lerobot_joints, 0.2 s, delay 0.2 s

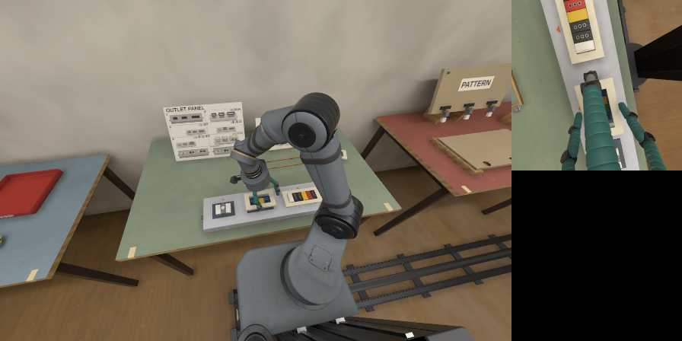R joints 43 -91 24 121 -28 56 103, 379 49 105, -1 -26 -97, -86 -48 14, 95. Torso joints 754. Base. Camera 14 155 762, 62 -11 -78, -17 -99 0
{"j1.pos": 43.1, "j2.pos": -91.5, "j3.pos": 23.8, "j4.pos": 120.7, "j5.pos": -27.8, "j6.pos": 55.8, "j7.pos": 103.2, "grip.pos": 75, "t1.pos": 753.7, "forward.pos": 0.0, "left.pos": 0.0, "turn_left.pos": 0.0}

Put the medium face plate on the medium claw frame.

{"j1.pos": 38.2, "j2.pos": -82.9, "j3.pos": 31.7, "j4.pos": 113.8, "j5.pos": -25.2, "j6.pos": 62.4, "j7.pos": 93.2, "grip.pos": 71, "t1.pos": 753.8, "forward.pos": 0.0, "left.pos": 0.1, "turn_left.pos": 0.0}
